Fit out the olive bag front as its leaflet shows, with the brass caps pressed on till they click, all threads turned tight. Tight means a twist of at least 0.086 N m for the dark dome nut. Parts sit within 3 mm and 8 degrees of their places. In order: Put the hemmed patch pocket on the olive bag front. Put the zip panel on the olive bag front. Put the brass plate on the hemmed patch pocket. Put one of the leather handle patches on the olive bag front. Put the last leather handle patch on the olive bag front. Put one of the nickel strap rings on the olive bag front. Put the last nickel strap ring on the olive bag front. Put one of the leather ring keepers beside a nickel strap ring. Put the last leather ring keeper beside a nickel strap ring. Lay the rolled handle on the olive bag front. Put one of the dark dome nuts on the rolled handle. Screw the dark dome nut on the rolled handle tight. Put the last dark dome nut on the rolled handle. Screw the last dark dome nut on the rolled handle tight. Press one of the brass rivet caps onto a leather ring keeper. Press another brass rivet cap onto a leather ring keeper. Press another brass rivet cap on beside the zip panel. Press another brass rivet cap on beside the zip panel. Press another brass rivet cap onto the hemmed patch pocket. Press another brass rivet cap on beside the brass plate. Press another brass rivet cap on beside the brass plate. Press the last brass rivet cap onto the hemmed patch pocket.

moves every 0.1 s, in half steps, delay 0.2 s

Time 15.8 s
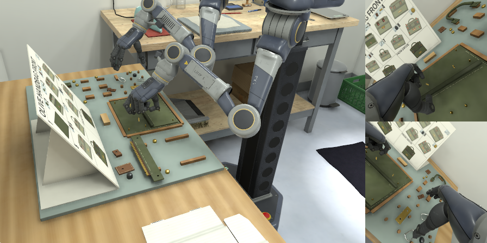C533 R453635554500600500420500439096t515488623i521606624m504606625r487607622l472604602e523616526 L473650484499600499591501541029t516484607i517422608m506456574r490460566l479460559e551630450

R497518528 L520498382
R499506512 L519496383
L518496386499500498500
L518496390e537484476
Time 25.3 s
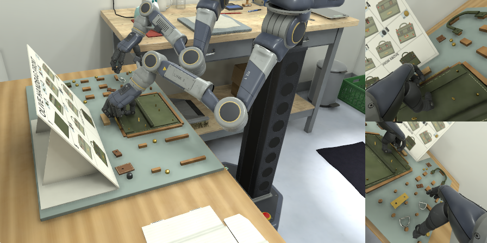C533 R451642564500600500423500437096t515488623i521606624m504606625r487607622l472604602e515620532 L452656490493600506591504542020t517478607i517431608m506455562r490457556l478458551e542626453

Lt500498499i500502499
Lt500501500i500499500
Lt500503500i500498500
Lt499504501i499497500
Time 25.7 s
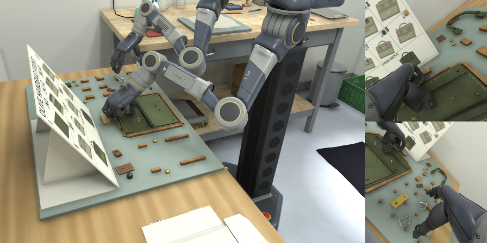C533 R451642564500600500423500437096t515488623i521606624m504606625r487607622l472604602e515620532 L452656490493600506591504542020t517478607i517431608m506455562r490457556l478458551e542626453

L501498502t499504500i499496500
hold
Lt500503500i500499500
Lt500501500i500499500m500500501r500500501l500500501
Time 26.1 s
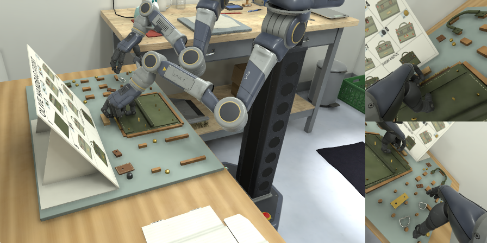C533 R451642563500600500423500436096t515488623i521606624m504606625r487607622l472604602e515620532 L452657490493600506591504542025t516481607i516427608m506455562r490457556l478458551e542626453

Lt501499500m500501503r500501502
Lt501498500
Lt500498500l500501501
Lm500500502r500500502l501501502
hold
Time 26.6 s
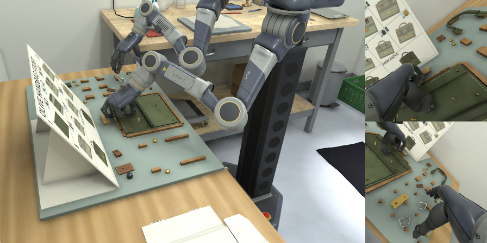C533 R451642564500600500423500437096t515488623i521606624m504606625r487607622l472604602e515620532 L452657490493600506591504542025t517481607i516426608m506456565r490458558l478459553e541626453

Ri499500500m500493500r500499500 Lr500500501
Ri497500500m500467494r500480501l501492504
Ri495500500m501444473r501448487l503463506
Ri495500500m502448456r502437457l507439486
Rm502470460r502456447l507444457
Rm501491477r502484459l505472452
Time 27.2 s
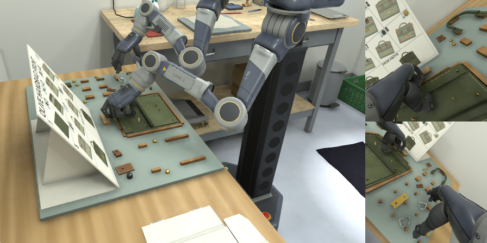C533 R451642564500600500423500437086t515488623i518605624m504573619r488584622l473593607e515620532 L452657490493600506591504542025t516481607i516426608m506456567r490458560l479459554e542626453

Rm501497492r501498486l501496471
Rm500500494r500500498l500501493 Lm500501503r500500502l500500502
Rr500500498l500500498
Rt500503501i500492502r500501496l500500498
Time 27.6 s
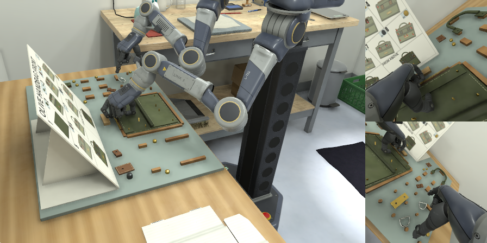C533 R451642564500600500423500437072t515488623i515605624m506544579r490540570l479538565e515620532 L452657490493600506591504542025t516481607i516426608m506456567r490458560l479459554e542626453

R504500498500492500500t500511502i500483500 L503494501m500500501r500501501l500501501
R508504494500480500500t500511501i500484497 L502490499r500501501
R512508488500464500500t500512500i500488492 L504482498i500500499m500500502r500500502l500501502
R514510483500450500500t500509497i501488483e480504514 L507474497m500500503r500500502
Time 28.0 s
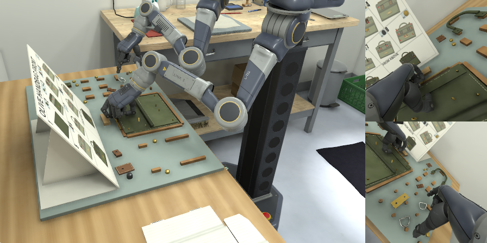C533 R451642563500600500424500435064t515491624i515597625m506544574r490540566l479539560e514621532 L452656490493600506591504542024t516481607i516426608m506457570r490459562l478460556e541626453

R513512481500444500500t500510492i501489486e461446472 L523474483499504498500m500500504r500500502
R515512480498444501500t500513484i501490491e445390439 L538478467499506498500r500500502l501500502
R517510475498440501500t500510485i500497498e447380447 L558482449497508499500r500500502e556510468
R519510474500436500500t501510489i501496500e457400469 L575484434497510497500e577514466
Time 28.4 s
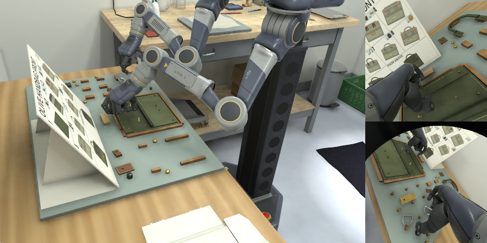C533 R454644560500600501451501413040t516506622i516578610m506544574r490540566l479539560e509617531 L454651488494600506591503541024t516481607i516426607m506457572r490459564l478461558e542626451

R518510476500436500500t499500500i500498499e470424483 L583484426498510496500r500501501e590516471
R517512479501436502500t500505501i501491498m500500498r500500498l500500498e481446491 L585484427498512496500e596514478
R516514482501442502500t501504499i500499500m500499500r500499500l501500500e489464494 L586486425496512495500e596510484
R514516483500450500500t501509495i501494498m500500499r500500499l500500499e494474496 L586486425496512495500e595506491
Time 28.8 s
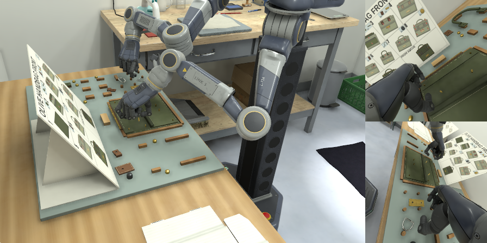C533 R457647554500600499496499400025t516518608i517573608m506544574r490540566l479539560e500595523 L469648474495600505594503534024t516481607i516426607m506457574r490459566l479461559e559629445

R510516489502464499500t502515493i502490495m500500497r500501498l500501498e497482497 L584486426496512495500e593500496
R506512495500480500500t500500499i499502501m500500501r500500501l500500501e497488499 L584486426497512495500e591496502
R504506498500492500500i499506503e497494499 L584486428498512496500e584492505
R500502500500498500500m500500502r500500502l500500502e498498501 L579486433497510497500e578490506
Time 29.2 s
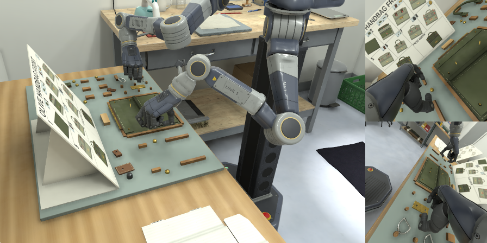C533 R460651550500600500534500406014t517526605i518565605m506544572r490540565l479539558e499589522 L488645458497600502597502526024t516481607i516426607m506457574r490460566l479461560e581631443

R501500502m500500501 L563488446497508497500
Ri500501500 L542492463498506496500
L522496481
L508498494
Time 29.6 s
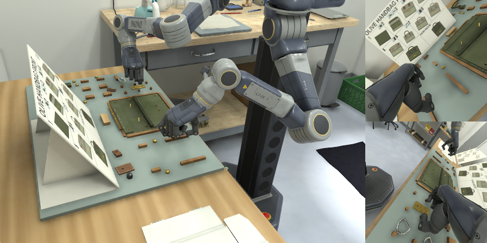C533 R460652550500600500537500407020t517523606i517571608m506543574r490540566l478539560e498588522 L505642443499600500598501518024t516481607i516426607m506457574r490460566l479461560e598629446

R501500502
hold
hold
hold
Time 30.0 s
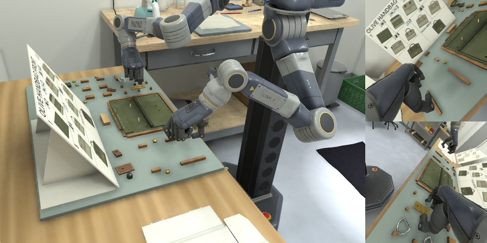C533 R460652550500600500537500407020t517522606i517571608m506543574r490541566l478539560e498588522 L507641440500600500599500517024t516481607i516426607m506457574r490460566l479461560e601628446

hold
L500498504
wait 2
R503504503e495494503
R505512502497500499500e494490501
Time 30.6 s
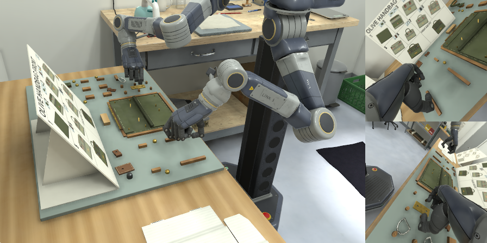C533 R460652550500600500537500407020t517522606i517571608m506543574r490541566l478539560e498588522 L507641440500600500599500517024t516481607i516426607m506457574r490460566l479461560e600628445

R508518503495500498500e489494505
R511520504e491494504
R506520504497500499500e491494504
R503516501e491492504
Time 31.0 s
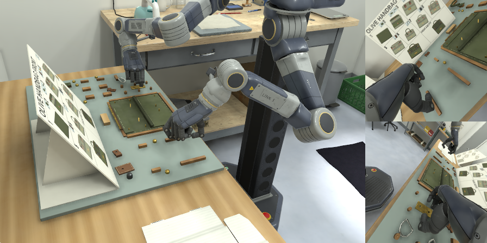C533 R461654550501600498537498407020t517522606i517571608m506543574r490541566l478539560e497587522 L507641440500600500599500517024t516481607i516426607m506457574r490460566l479461560e600628445

R501512502e489488505
R501508502e494488501
Re495494503
Rt500500501
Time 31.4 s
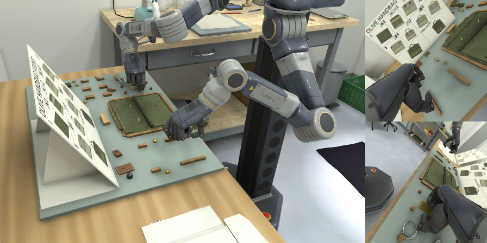C533 R462658550501600497537497407020t517522606i517571608m506543574r490541566l478539560e495585523 L507641440500600500599500517024t516481607i516426607m506457574r490460566l479461560e600628446

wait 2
Rt500505500i500495500
hold
Ri501495500
R503502501i501495500
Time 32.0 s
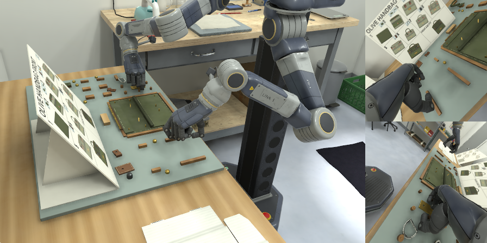C533 R462658550501600497537497407019t517523606i517571608m506543574r490541566l478539560e495584523 L507641440500600500599500517024t516481607i516426607m506457574r490460566l479461560e600628446

Ri501495500
Rt501502500i501495500
Rt501503500i500495500
Rt501504501i499500500
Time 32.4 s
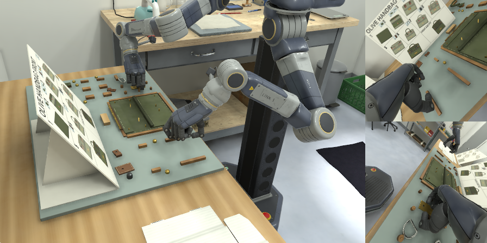C533 R462658550501600497537497407012t517527606i518564608m506543574r490541566l478539560e495584523 L507641440500600500599500517024t516481607i516426607m506457574r490460566l479461560e600628446

Rt500502500i500497499m500500499r500500499l501500499
Rt501503499i501496498m500500497r500500498l501500498
Rt501503499i501494498r500500497l500500497
Rt501504498m500500497r500500497
Ri501493497m500500497r500500497l500500498
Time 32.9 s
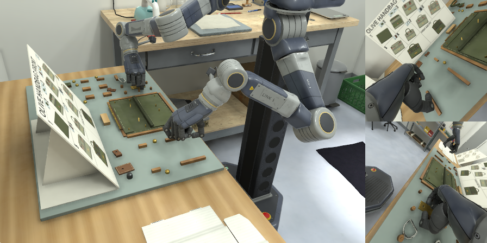C533 R462658550501600497537497407010t517528606i518563608m506543573r490541565l479539558e495584523 L507641440500600500599500517024t516481607i516426607m506457574r490460566l479461560e600628446

Rt500505498m500500497r500500497l500501498
hold
Rt500506497i501491496m500500497r500501498l500501498e501510502
Re509526500
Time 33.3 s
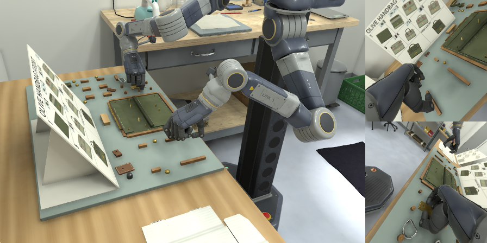C533 R462658550501600497537497407010t517529607i518563608m506543569r490540561l478540556e495584523 L507641440500600500599500517024t516481607i516426607m506457574r490460566l479461560e600628446

Rt501507497i502490496m500500497r500501498l500501498e513538500
R501500502e513532500
R501496502t501509496i502489495m500501498r499501497l500501498
R501490502
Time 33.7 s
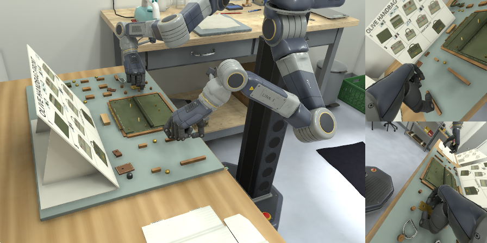C533 R462658550501600497537497407010t517529607i518563608m506543566r490541559l478541554e497588523 L507641440500600500599500517024t516481607i516426607m506457574r490460566l479461560e600628445

R501478502
R501470502m500501498r500501499l500500499
R503468503
R504468498500502500500
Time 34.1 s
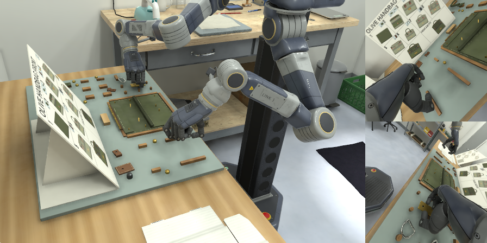C533 R462655550501600497537497407010t518529607i518563609m506544564r490542557l478542552e498589523 L507641440500600500599500517024t516481607i516426607m506457574r490460566l479461560e600628446

R506472489500512500500
R515480475500526500500
R524488456500542500500e551460467
R529494440500556500500e575448461
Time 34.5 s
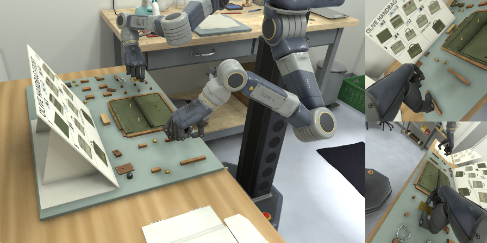C533 R463649549501600497533497406010t518529607i518563609m506545563r490543556l478542551e499586521 L507641440500600500599500517024t516481607i516426607m506457574r490460566l479461560e600628446

R532498432502564499500e599444461
R533498429503568501500e621442466
R535498429503568501500e638434478
R535500433502566499500e645448494
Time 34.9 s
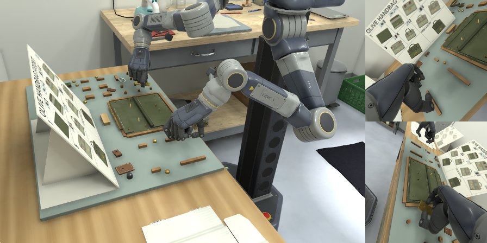C533 R469648534500600498487498401010t518529607i518563609m506545563r490543556l478542551e516576513 L507641440500600500599500517024t516481607i516426607m506457574r490460566l479461560e600628446

R524498456500546500500e604474505
hold
hold
Rt499509495r500500499
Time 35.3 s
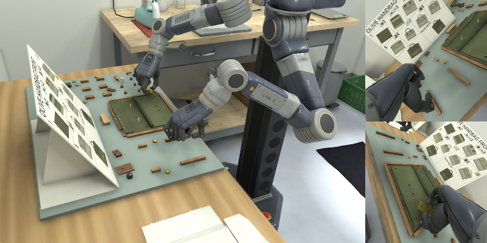C533 R476648522500600499450499413010t518529607i518563609m506545563r490543556l478542551e543565511 L508641440500600500599500517024t516481607i516426607m506457574r490460566l479461560e600629445

R501500502
hold
hold
hold
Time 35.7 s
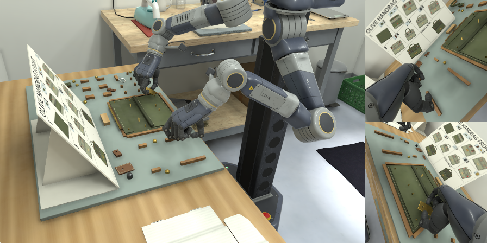C533 R475648522500600499449499414010t517529607i518563609m506545563r490543556l478542551e544565511 L507641440500600500599500517024t516481607i516426607m506457574r490460566l479461560e600628445

Re513532500
Re534564502
Re536582507
Re542602514
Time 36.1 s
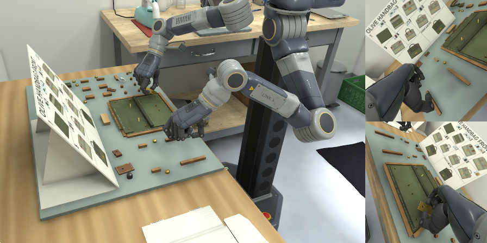C533 R475648522500600499450499414010t517529607i518563609m506545563r490543556l478542551e545568511 L507641440500600500599500517024t516481607i516426607m506457574r490460566l479461560e600628445

Re533594520
Re524586524
Re521586530
Re517586536
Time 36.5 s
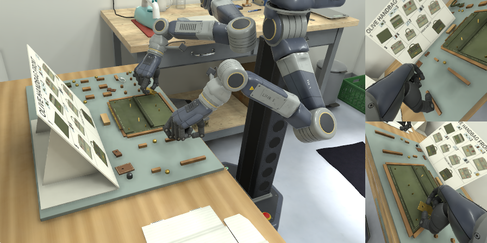C533 R475648522499600499450499414010t517529607i518563609m506545563r490543556l478542551e553587514 L507641440500600500599500517024t516481607i516426607m506457574r490460566l479461560e600628445

Re512584541
Re508580545
Re501578550
Re497576554
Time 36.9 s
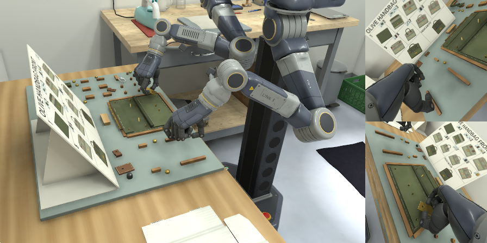C533 R475648522499600499450499414010t517529607i518563609m506545563r490543556l478542551e556606522 L507641440500600500599500517024t516481607i516426607m506457574r490460566l479461560e600628446

Re493570556
Re488566561
Re484562565
Re479558565
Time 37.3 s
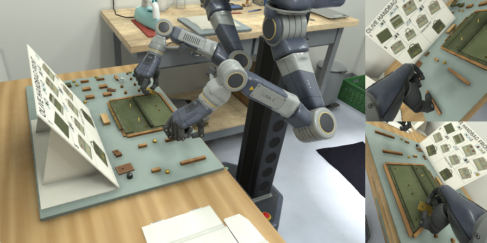C533 R475648522499600499450499414010t517529607i518563609m506545563r490543556l478542551e556623534 L507641440500600500599500517024t516481607i516426607m506457574r490460566l479461560e600628445

Re476552566
R499498503498502501500e473546565
Re470538564
R502500504500500500500e468532563
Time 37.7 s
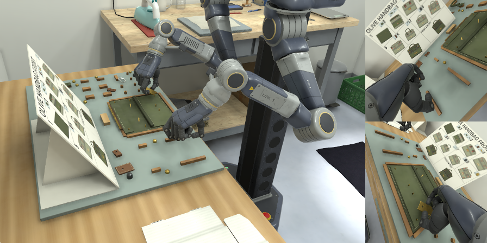C533 R475648522499600499450499414010t517529607i518563609m506545563r490543556l478542551e551636549 L507641440500600500599500517024t516481607i516426607m506457574r490460566l479461560e600628445

Re469526561
Re470522554
Re473516546
Re476512540
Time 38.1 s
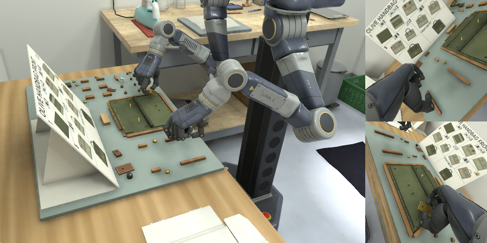C533 R475648522499600499449499414010t517529607i518563609m506545563r490543556l478542551e544643563 L507641440500600500599500517024t516481607i516426607m506457574r490460566l479461560e600628445

Re478508534
R501500502
R503500497498504501500e494502516
R505500491497508499500
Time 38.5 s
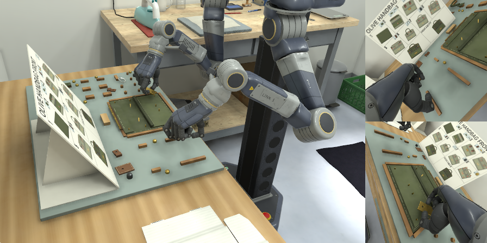C533 R475648522499600499449499414010t517529607i518563609m506545563r490543556l478542551e539646572 L507641440500600500599500517024t516481607i516426607m506457574r490460566l479461560e600628445

R505502491497512499500
R508504488498514501500
R508502488498516501500
R508502488498516501500
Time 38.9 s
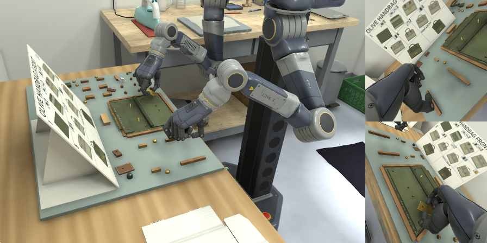C533 R476649520500600498443498418010t517529607i518563609m506545563r490543556l478542551e538646575 L507641440500600500599500517024t516481607i516426607m506457574r490460566l479461560e600628445

R508502488498514501500t498509495
R508502488498514501500
R507502486496514502500
R508502488496516502500
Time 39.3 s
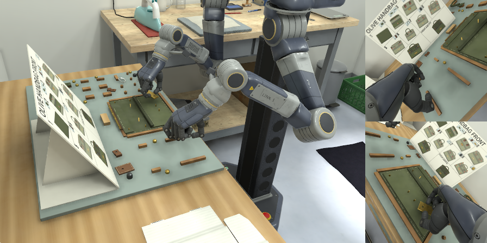C533 R478649516499600497434497425010t516529607i518563609m506545563r490543556l478542551e539647578 L507641440500600500599500517024t516481607i516426607m506457574r490460566l479461560e600628445

R509502487498516501500
R509504487497514499500
R508502488497514499500
R508502488498514501500
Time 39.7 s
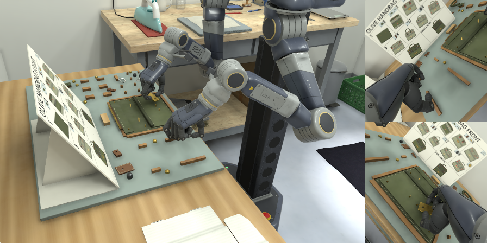C533 R479650513498600495426495433010t515529607i518563609m506545563r490543556l478542551e539647580 L507641440500600500599500517024t516481607i516426607m506457574r490460566l479461560e600628445

R508502488498514501500
R508504488498514501500
R507502486498516501500
R508502488498516501500
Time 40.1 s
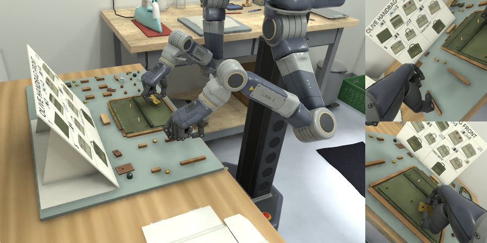C533 R481651510497600494419494442010t515529607i518563609m506545563r490543556l478542551e539647580 L507641440500600500599500517024t516481607i516426607m506457574r490460566l479461560e600628445

R509502487498514501500
R508502488498514501500t501509495
R508504488498514501500
R506504489498514501500
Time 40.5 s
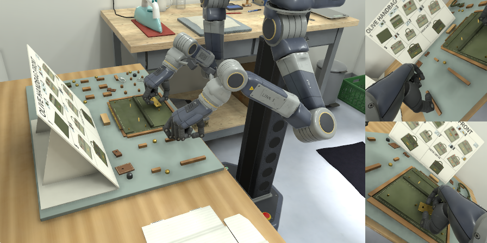C533 R482651507496600493413493451010t515529607i518563609m506545563r490543556l478542551e540647578 L507641440500600500599500517024t516481607i516426607m506457574r490460566l479461560e600628445

R505502491498510501500
R505500496498506501500
hold
hold
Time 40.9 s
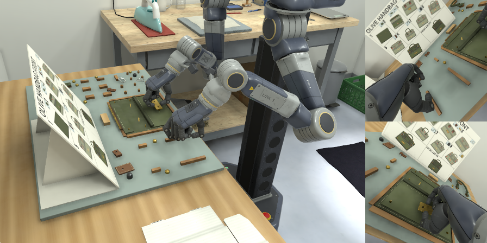C533 R483652503495600492409492460010t515529607i518563609m506545563r490543556l478542551e541646576 L507641440500600500599500517024t516481607i516426607m506457574r490460566l479461560e600628445

hold
R501500502497502499500
R501500502493504499500
R503502501490506498500
R503506501489506496500
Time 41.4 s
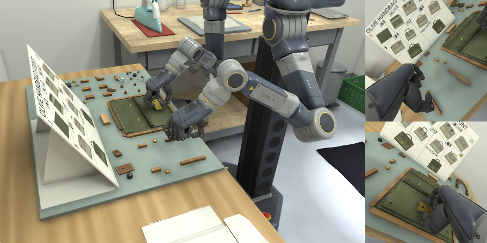C533 R483653503495599491408492462010t515529607i518563609m506545563r490543556l478542551e541646577 L507641440500600500599500517024t516481607i516426607m506457574r490460566l479461560e600628445

R501510502490504498500
R499512503
R499514503
R499516503
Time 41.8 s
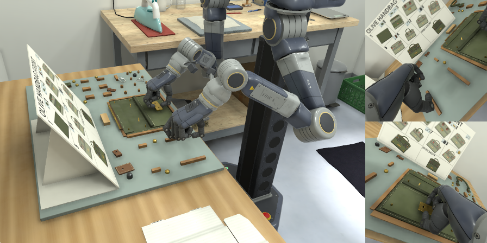C533 R484653503496599483406490466010t515529606i518564609m506545563r490543556l478542551e540647580 L507641440500600500599500517024t516481607i516426607m506457574r490460566l479461560e600628445

R499500503t502508497
hold
hold
hold
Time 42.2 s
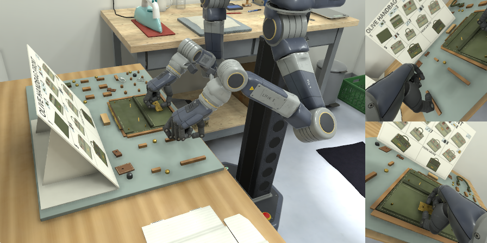C533 R484654503496599484406491466010t515529607i518564609m506545563r490543556l478542551e539647581 L507642440500600500599500517024t516481607i516426607m506457574r490460566l479461560e600628445

hold
hold
R501496502
R501494502
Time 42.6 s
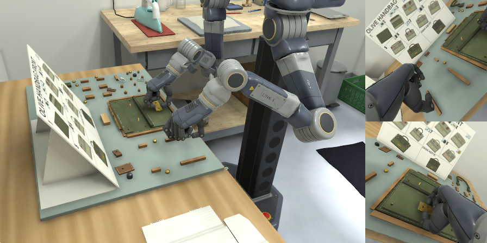C533 R484654503496599484406491466010t516529607i518563609m506545563r490543556l478542551e539647581 L507641440500600500599500517024t516481607i516426607m506457574r490460566l479461560e600628445

R499492503
R499490503
R501492502
R503494501
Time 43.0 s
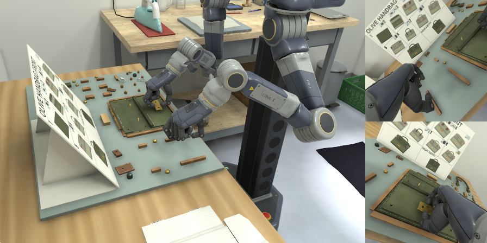C533 R483653503496599484406491466010t516529607i518563609m506545563r490543556l478542551e540647580 L507641440500600500599500517024t516481607i516426607m506457574r490460566l479461560e600628445

hold
hold
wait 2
R500502504500498500500
R500506504498496501500
